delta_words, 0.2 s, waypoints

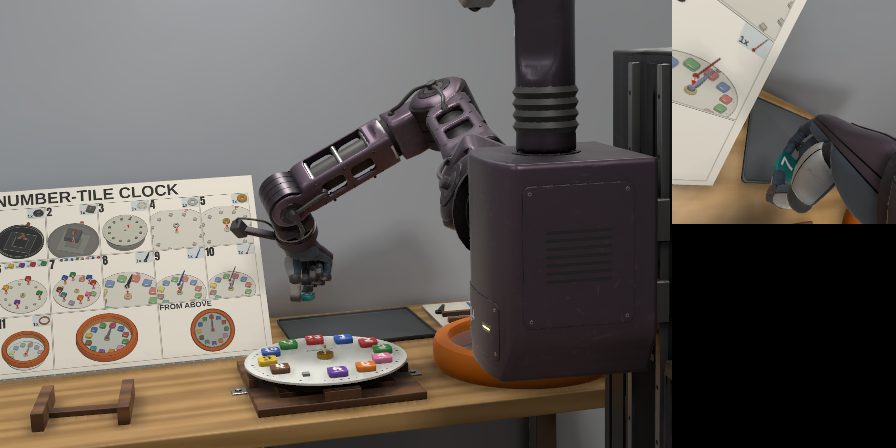R -69 415 1701, 0 100 1, 29 0 96, 11, tips 14 22 91, 14 56 91, 6 37 53, -8 35 48, -18 35 43. Base. Camera 1276, -1 17 99, 100 4 0

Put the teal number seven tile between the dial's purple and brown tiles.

R right 3 near 87 tipnear 1 cw 21 tipright 1 close 11t501513494i502487494m500500500r500500500l501499501 B500500500
